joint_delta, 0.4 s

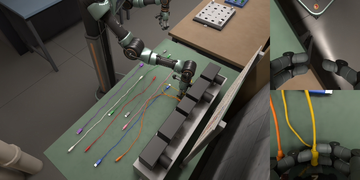R joints 35 3 53 4 -86 -76, 603 -264 29, 3 2 -100, 28 96 3, 5, tips 0 -12 128, 12 9 130, -12 10 130. L joints -13 15 125 16 -110 -40, 333 280 89, 0 0 -100, -64 77 0, 23, tips 0 21 129, 12 -19 130, -12 -19 130. Torso joints 798. Base. Camera 541 -941 954, -20 53 -82, 94 33 -2

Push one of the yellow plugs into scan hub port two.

R554505411502536492495t500513491i500489493m500487493 L504496496497498497501t500500500i500499500m500499500 B500500500
